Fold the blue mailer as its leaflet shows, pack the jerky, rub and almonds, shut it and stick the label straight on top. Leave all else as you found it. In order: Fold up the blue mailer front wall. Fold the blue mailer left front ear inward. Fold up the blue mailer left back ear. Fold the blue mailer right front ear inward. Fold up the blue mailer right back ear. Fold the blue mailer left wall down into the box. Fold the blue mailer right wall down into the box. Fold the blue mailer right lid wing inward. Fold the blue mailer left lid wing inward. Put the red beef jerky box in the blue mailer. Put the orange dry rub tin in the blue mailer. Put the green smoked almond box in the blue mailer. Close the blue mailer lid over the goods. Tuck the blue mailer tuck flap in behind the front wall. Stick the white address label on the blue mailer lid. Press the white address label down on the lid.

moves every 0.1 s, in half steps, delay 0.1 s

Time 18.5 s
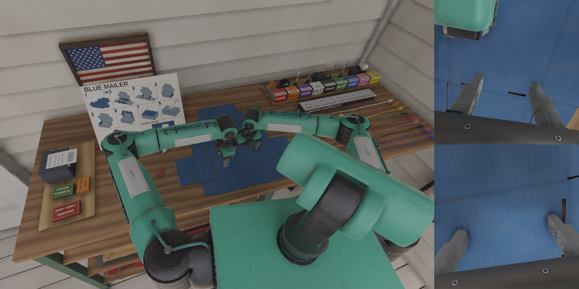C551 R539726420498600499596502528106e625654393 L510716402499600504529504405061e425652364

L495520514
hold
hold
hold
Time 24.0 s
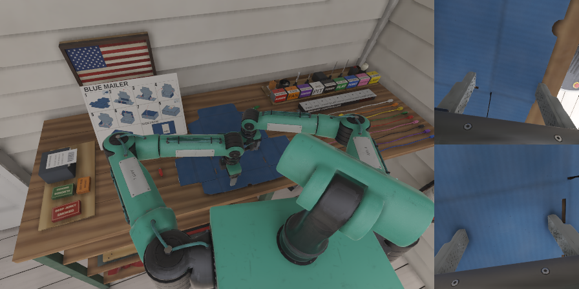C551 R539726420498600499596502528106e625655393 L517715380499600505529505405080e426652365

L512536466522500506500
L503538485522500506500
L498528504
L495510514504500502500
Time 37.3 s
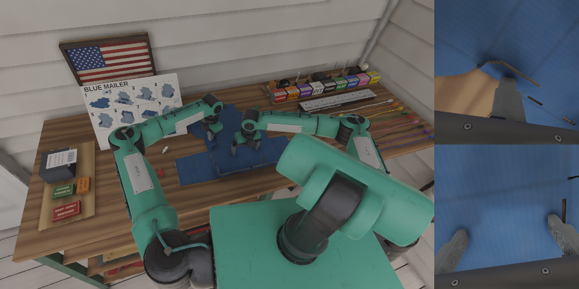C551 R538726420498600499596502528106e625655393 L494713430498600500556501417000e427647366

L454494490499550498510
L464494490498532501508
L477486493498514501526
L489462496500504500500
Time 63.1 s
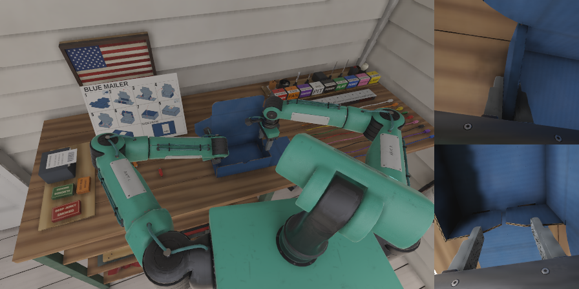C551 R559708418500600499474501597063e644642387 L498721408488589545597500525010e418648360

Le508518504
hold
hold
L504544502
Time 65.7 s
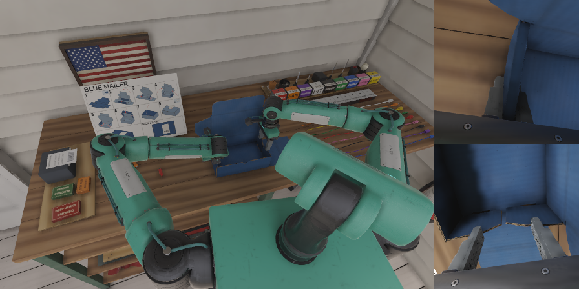C551 R559708418500600499474501597063e644642387 L498722408489590543597500525009e418647360

L497534502e502520499
L497536502
L497536502504500502500
hold
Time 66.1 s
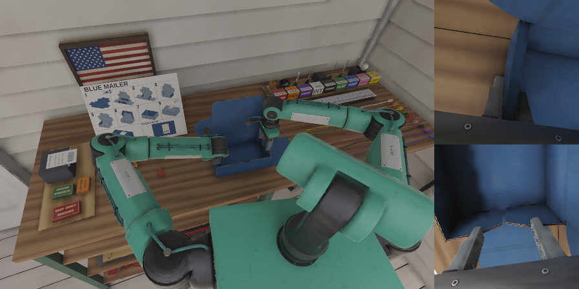C551 R559708418499600499474501597063e644642387 L498722408489590542597500525010e418648360

hold
L497540502
L497544502
L497546502
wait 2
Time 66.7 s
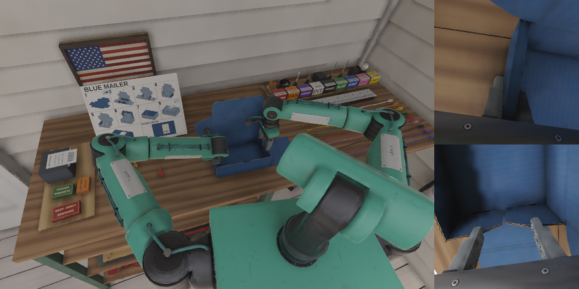C551 R559708418499600499474501597063e643642387 L498722408489590542597500525010e418648360

L497546502
L497550502
hold
hold
L495552504507498502509
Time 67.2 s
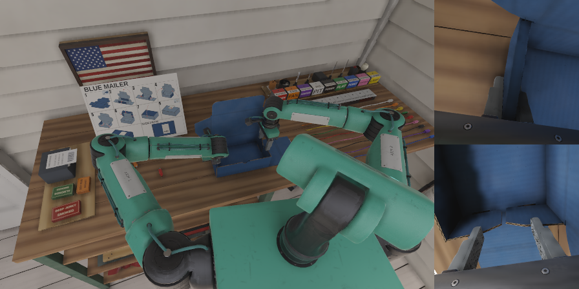C551 R559708418499600499474501597063e643642387 L498723408490591541597500525010e418648360

hold
L495554504
L496554505
hold
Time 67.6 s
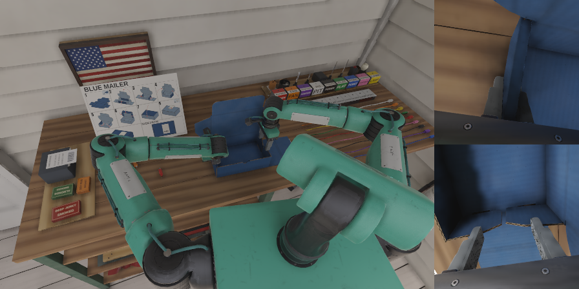C551 R559708418499600499474501597063e643642387 L498723408490591540597499525010e418648360

L495554506
hold
hold
L495536506511500504508
L495520506
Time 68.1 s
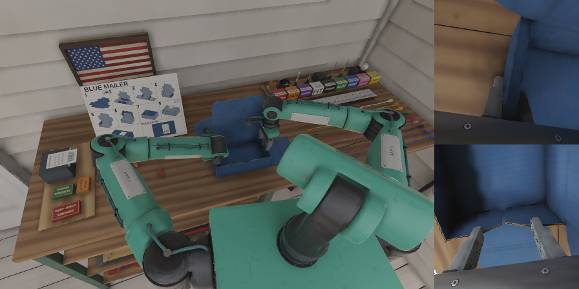C551 R559708418499600499474501597063e643642387 L498723408490591540597499525010e418648360

R506542495 L495502506e500498500
L496488505
L498490504507498502500
L498492501
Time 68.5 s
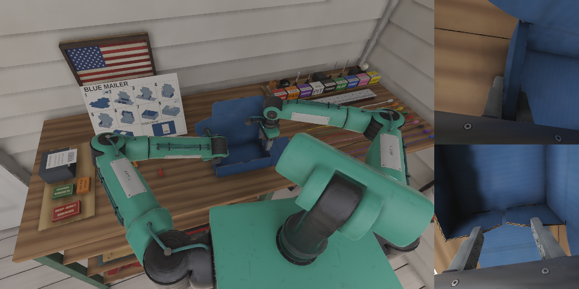C551 R559708418499600499474501597063e644642387 L498721408489590543597500525010e418647360

hold
hold
R507540492502500499505
R505538491
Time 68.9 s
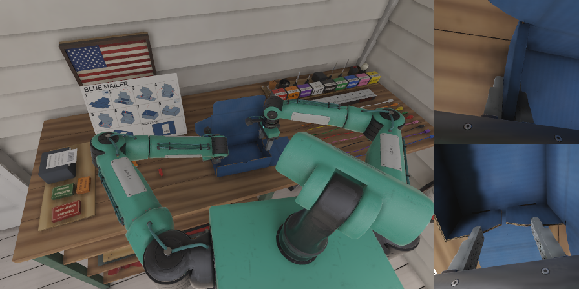C551 R559708419499600499474501597065e644642387 L498721408488589543597500525010e418647360

R505538491
hold
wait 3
L497510500
L497520500
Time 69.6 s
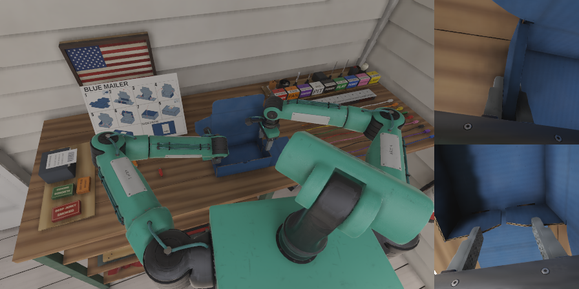C551 R559708419500600500474500597065e644642387 L498721408488589543597500525010e418647360

L497528500
L497536500
L497536500
hold
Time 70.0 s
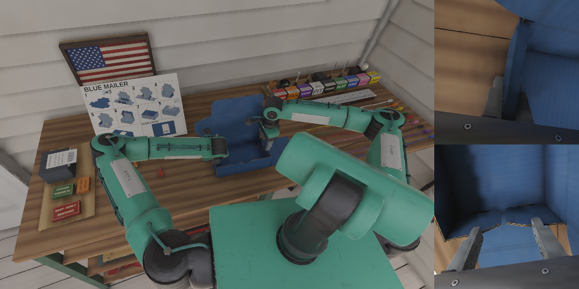C551 R559708419499600500474500597065e644642387 L498722408489590542597499525010e418648359

hold
hold
R509514488 L495530504
R515492486500506500495 L495526504
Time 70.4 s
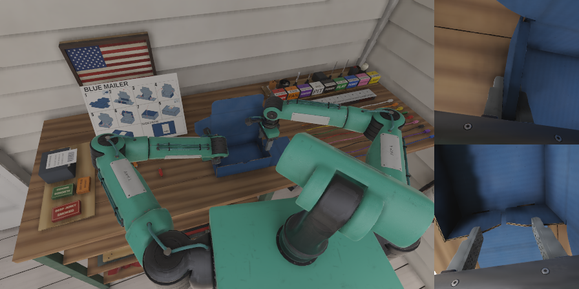C551 R559708418500600500474500597066e644642387 L498722408490590542597499525010e418648359

R530484492503520500500
R542482503503538500487e537488482
R560490509501558502500e546488475
R574498514501572502487
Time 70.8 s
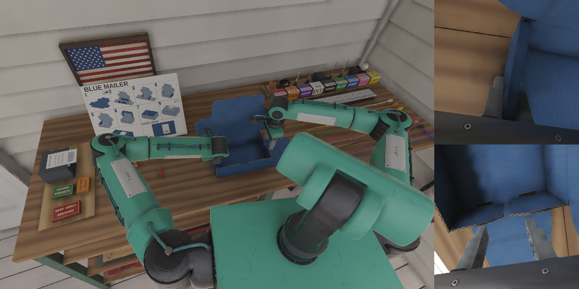C551 R566705417500600500493500600047e652640383 L498722408490590542597500525010e418648359

R582506518501576502500
R583510519501578502486
R588520523500580500500e549508465
R591528526500580500489e544506466
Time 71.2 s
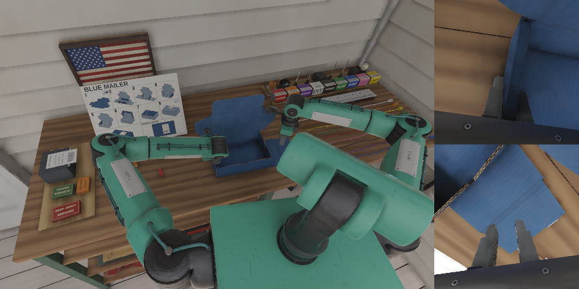C551 R583707421500600500548500588020e663641375 L498722408490590542597500525010e418648359

R589534530502578499500
R587538531500576497493
R568540523499560498500
R548544516500542500500
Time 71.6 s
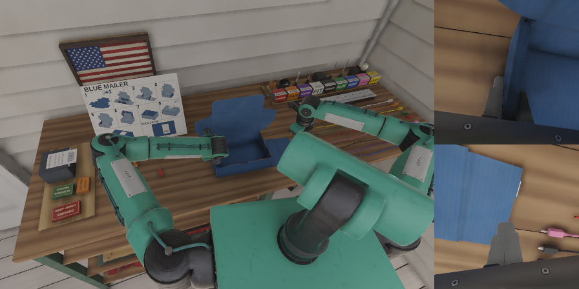C551 R602714426502600499587499550000e670644369 L498722408490590542597500525010e418648359

R522554509502522499500
R504562505
R496552501e490518507
R494532499e494508505
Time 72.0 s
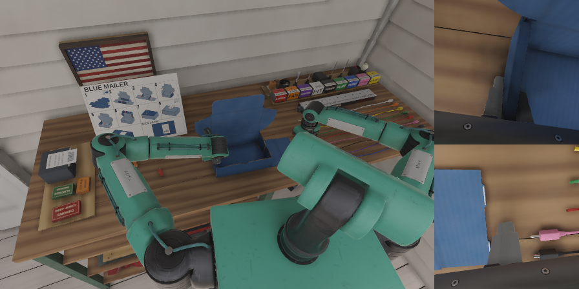C551 R607726428502600499593498537000e670649369 L498722408490590542597500525010e418648359

R496512501e497504502
R497512500e497506502
Re498506501
hold
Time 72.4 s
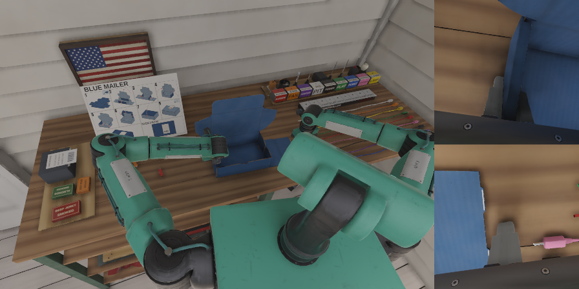C551 R607727428502600499593498537000e670649369 L498722408490590542597500525010e418648359

R496512498
R489508496
R481504492
R471502489498500501500
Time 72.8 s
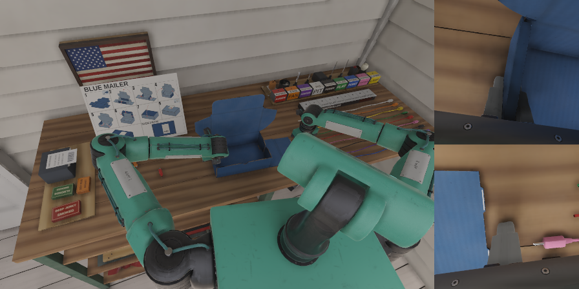C551 R607727428503600499593498536000e670649369 L498722408489590542597500525010e418648359

R469500489
R477500493
R488500497500500500500
hold
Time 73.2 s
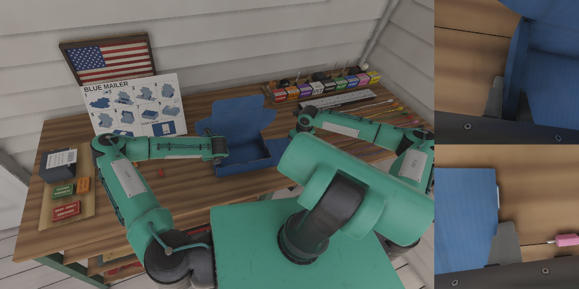C551 R603727426503600499593498536000e669649370 L498722408490590542597500525010e418648359

hold
R493498498501498502500
R494496499505498504500
R494492499516498508500
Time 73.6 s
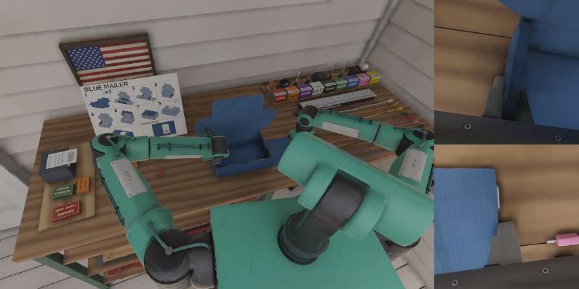C551 R603727426503600500593497536000e669649370 L498722408490590542597500525010e418648359

R493490498525500513500
R490488497532500516500e538494464
R489484496531504517500e536496462 Le505512504
R485474494517514522500
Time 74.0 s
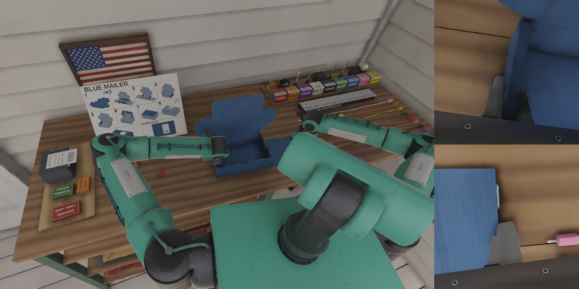C551 R602725426495598519594498535000e677649363 L498722408490590542597500525010e418648359

R481470492500524530500
R478472491490518536500
R473476491488508540500
R470480490488500540500
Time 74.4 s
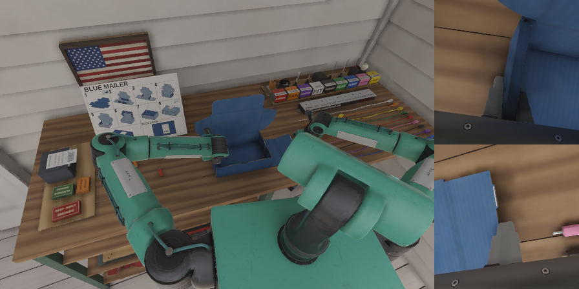C551 R600719426478595522596517521000e682649356 L498722408490590542597500525010e418647359

R463480488485498537500
R452464484482492532500
R444446483480488523525
R442432484481488512500e478486530
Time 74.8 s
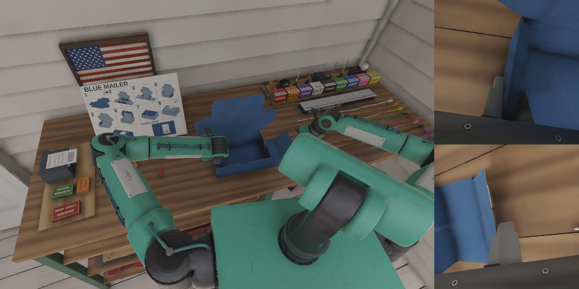C551 R594713424456589511589541520000e682650356 L498722408490590542597500525010e418647359

R438436485480490503540e467480543
R431450482480490500533e458484550
R425466482482490496540e450488556
R421484480486492495529
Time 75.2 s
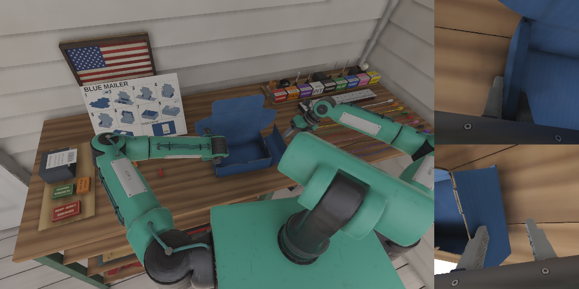C551 R581701421453588496586547520063e674646365 L498722408490590542597500525010e418647359

R419502479492496496512
R417518481
R419532479500500500476
R431536482
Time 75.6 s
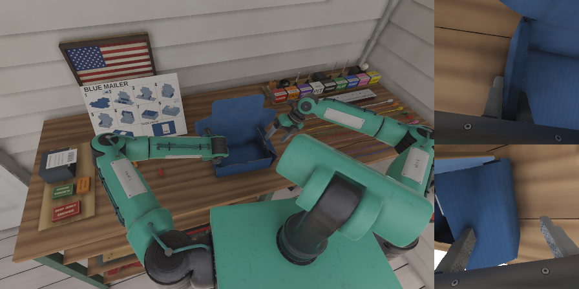C551 R564702417454588490586547520085e664648374 L498722408490590542597500525010e418648359

R450532488500498497500
R474520495e475502517
R489510499500500497500
hold
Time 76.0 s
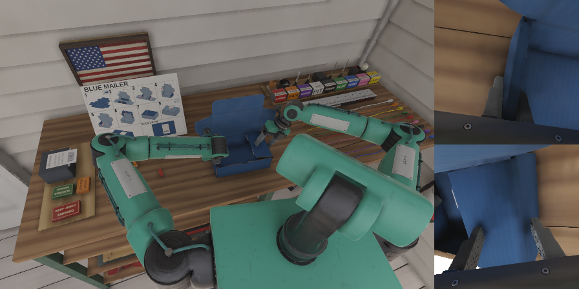C551 R555707415455589489586546520062e659649378 L498722408490590542597500525010e418647360

R500502500
hold
R500502500502500499500
R499516506508500491500
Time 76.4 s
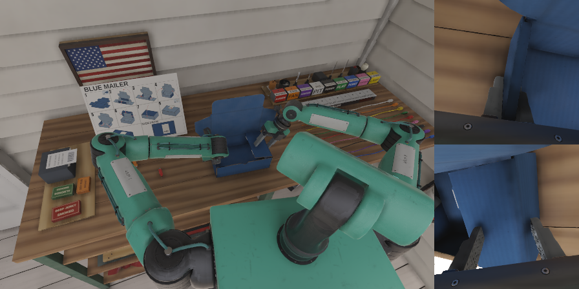C551 R555707415456589490587546520062e659649378 L498722408490590542597500525010e418647360

R497532512515500483491
R496536521524502479500
R497534525531504478491
R498530524536504478500
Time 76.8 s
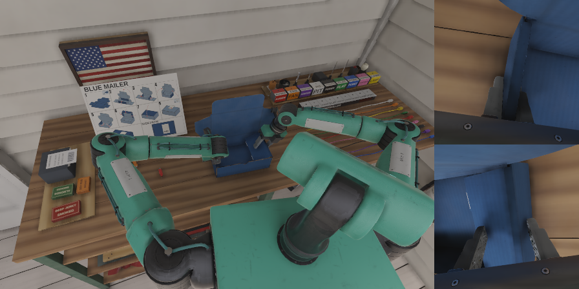C551 R555714418468595504592530525047e655647381 L498722408489590542597500525010e418647360

R499528521537506479492
R502524519535506483500e481490512
R502522516535506486489
R505518514535508486500
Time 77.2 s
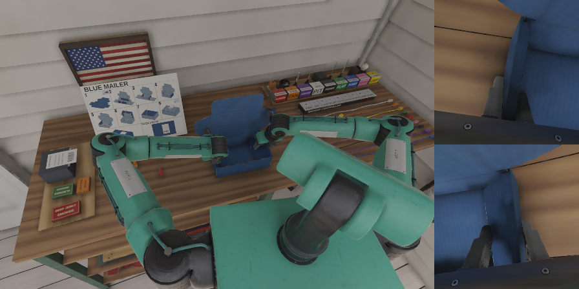C551 R556719422483594529596510526029e652646383 L498722408489590541597500526010e418647360

R503516510530508487500
R503512508518506491500
R505504504508502497478
R508502504503500500500
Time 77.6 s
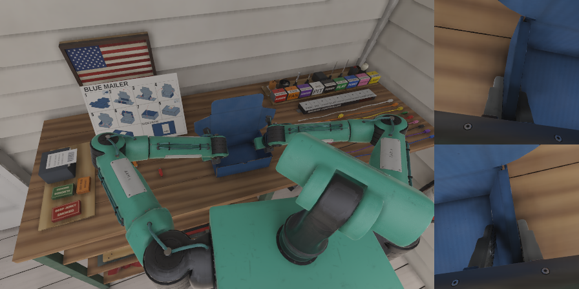C551 R557721423489590543597501523024e650647384 L498722408489590541597500526010e418647360

R512502506503502498500
R508504504
R501504502
hold
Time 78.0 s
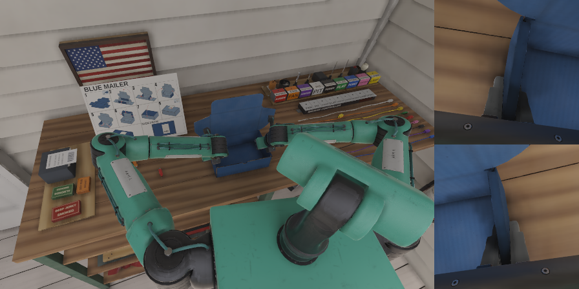C551 R558721423489589543597501523009e651647383 L498722408489590541597500526010e418647360

hold
R501512502
R501520502
R501530502
R501538502
R501546502500502497508
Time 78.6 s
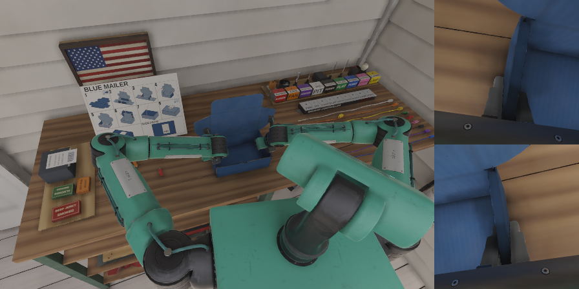C551 R558721423488589544597501523010e651648383 L498722408489590541597500526010e418647360

R501550502
R500544503
hold
hold
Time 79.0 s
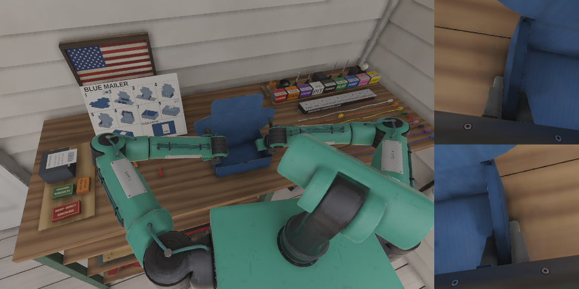C551 R558724423489590542597501523010e650649383 L498722408489590541597500526010e418647360

hold
hold
R499512508504500499511e497498502 L496506505506502501512
R497490510504498499514 L494484505506502501514
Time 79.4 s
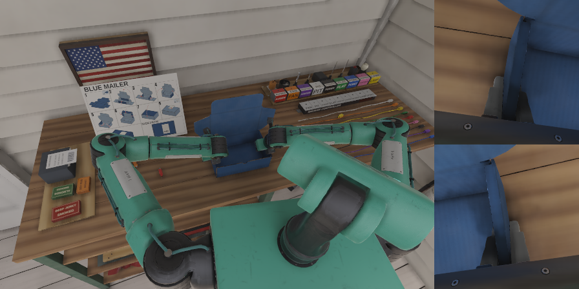C551 R558724423489590542597501523013e650648384 L498722408489590541597500526011e418647359

R501460502497498500500 L495450494498502497500
R509432478486498498500 L502420470485502491500
R514410459478498497500e509470495 L510406454479502486500e479450483
R516410455473498498500 L514414456477502487509
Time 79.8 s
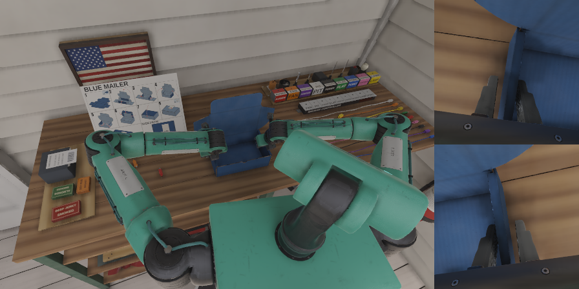C551 R559715422489593535597502525024e653642383 L497712406493594535597498525024e414640356

R519434473474498502500e520454487 L526440478478502491500
R523460497478498507489 L540468500479502496521
R539478525475498514500 L566486520476500498500
R557486542469496519484 L586496530474498499522
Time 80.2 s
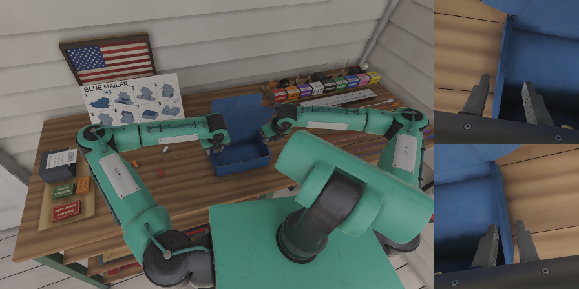C551 R563702418485597519596509526013e659636379 L504700402499598520597496524054e420636361

R568484556465496524500 L581510533477498500500
R563484560465496527495 L563530532482500499521
R544484564470496523500 L541562534483500498500
R518486567474498515500 L523588533484500495500e547558522
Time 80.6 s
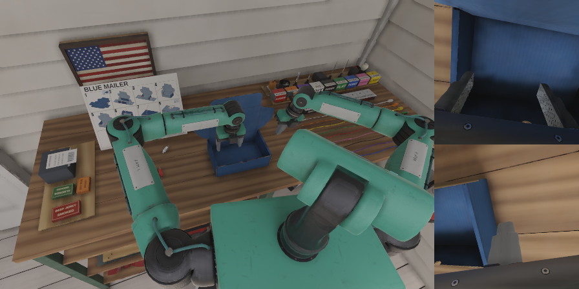C551 R577699431467594495592533523000e664641375 L519704410499600504597500525095e436641370

R495488572479498509500 L508598527486500495500e531560511
R479490574481500505500 L499592518489500496500e522554506
R467490553487500503500 L498574507e514542502
R461492525493502500500 L496556501499500498500
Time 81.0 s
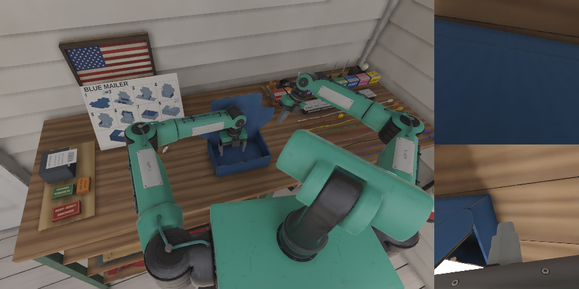C551 R576697446461590480589543518000e651643384 L521724415501600493597500525095e441651372

R447488500e457494523 L498536497
R441494489500500500500e465494517
R457500490
R483502498
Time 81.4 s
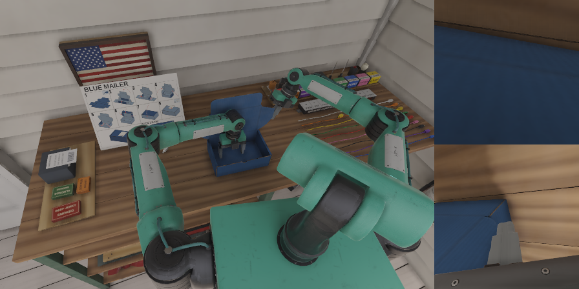C551 R565694446460589479588543517000e644642387 L521725415501600495597500525095e442652372

hold
hold
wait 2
R500502503
R498502504
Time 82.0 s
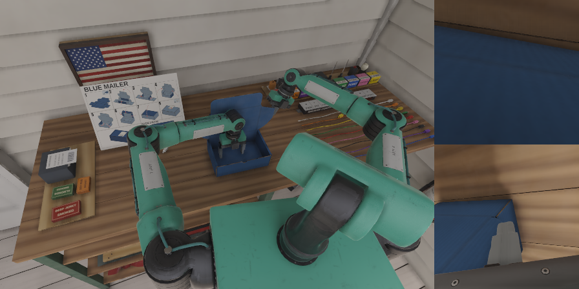C551 R565695446460589479588543517000e644642387 L521725415501600495597500525095e442652372

R498502504
hold
hold
R499500486501498502500
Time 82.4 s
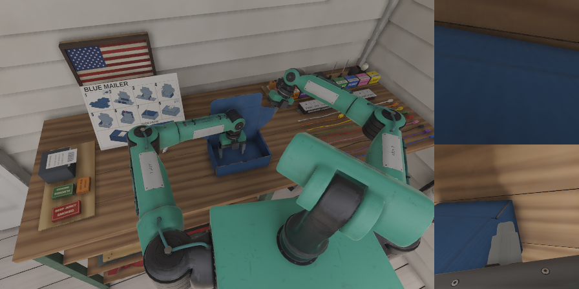C551 R564695446460589479588543517000e644642387 L521725415501600495597500525095e442652372

R500498467507498502500
R499500453519498505500
R493500445530498510500
R479502440536498510500
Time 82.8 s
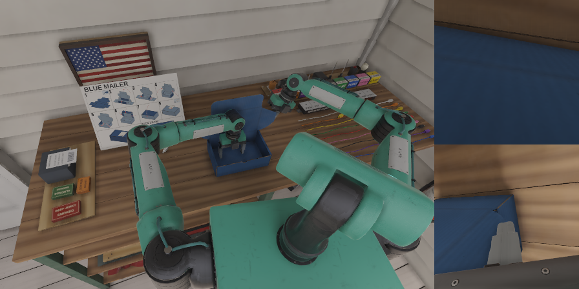C551 R564695438457590490587544524000e654642381 L521725415501600494597500525095e442652372

R465502444537498512500e548496468
R453502455536498510500
R447500467533498510500
R439494483520498507500
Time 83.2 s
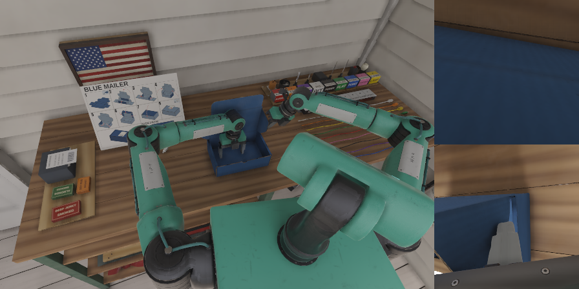C551 R556694428452586514584541535000e662642377 L521725415501600495597500525095e442652372

R434490500505500504500
R431492518488500497500
R433498531477500493500
R445502537474500492500
